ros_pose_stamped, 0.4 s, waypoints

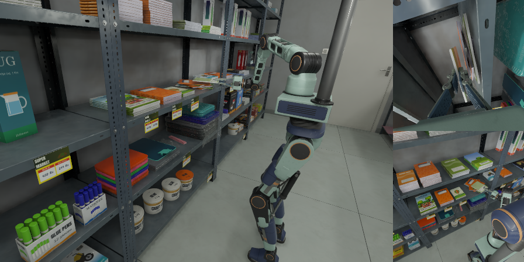R 632 -328 1004, 94 33 2, 2 0 -100, 5. Base. Camera -66 1200 1263, 45 -81 -38, -86 -51 5
pose: {position: {x: 0.6317, y: -0.3281, z: 1.0035}, orientation: {x: -0.574, y: 0.404, z: -0.416, w: 0.579}}
gripper: {position: 0.0048}
base: {forward: 0.0000, left: 0.0000, turn_left: 0.000}

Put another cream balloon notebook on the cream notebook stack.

pose: {position: {x: 0.6345, y: -0.1905, z: 1.0358}, orientation: {x: -0.563, y: 0.449, z: -0.436, w: 0.541}}
gripper: {position: 0.0000}
base: {forward: 0.0001, left: -0.0001, turn_left: 0.000}
